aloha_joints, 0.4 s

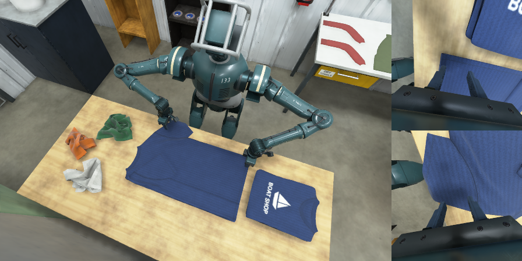R joints 62 71 -89 142 -116 81 -17, 259 -237 870, 0 1 -100, 100 -1 0, 51. L joints 79 74 -100 127 75 -75 -35, 332 293 872, 0 -1 -100, 100 -1 0, 50. Torso joints 409. Base. Camera 765 163 1936, -43 -18 -88, -34 94 -3
[1.372, 1.293, -1.743, 2.219, 1.304, -1.310, -0.614, 0.46, 1.088, 1.247, -1.557, 2.484, -2.017, 1.414, -0.294, 0.46, 0.409, 0.000, 0.000, 0.000]

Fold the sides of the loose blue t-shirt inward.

[1.280, 1.301, -1.801, 2.234, 1.181, -1.219, -0.570, 0.46, 0.993, 1.213, -1.678, 2.507, -2.220, 1.356, -0.191, 0.46, 0.410, 0.000, 0.000, 0.000]
